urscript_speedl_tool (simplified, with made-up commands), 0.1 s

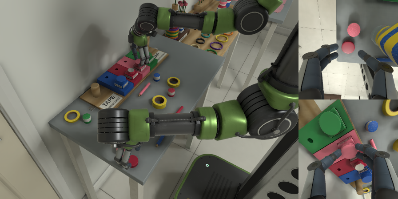R -24 611 820, 3 100 -4, 55 -5 -83, 30, tips 0 -23 145, 12 24 146, -12 25 146. L -34 641 366, -2 100 -2, 52 2 85, 47, tips 0 33 145, 12 -31 146, -12 -32 146. Base. Camera 689, 2 72 69, 100 -3 0

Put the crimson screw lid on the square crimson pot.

right: speedl(in_tool([0.009, 0.001, 0.012, 0.00, -0.04, 0.81]), a=5)
right: rq_move(223)
right: set_thumb([0.000, 0.000, 0.000])
right: set_index([0.000, 0.000, 0.000])
right: set_middle([0.000, 0.000, 0.000])
left: speedl(in_tool([0.000, 0.000, 0.000, 0.00, 0.00, 0.00]), a=5)
left: rq_move(160)
left: set_thumb([0.000, 0.000, 0.000])
left: set_index([0.000, 0.000, 0.000])
left: set_middle([0.000, 0.000, 0.000])
set_base([0.000, 0.000, 0.00])
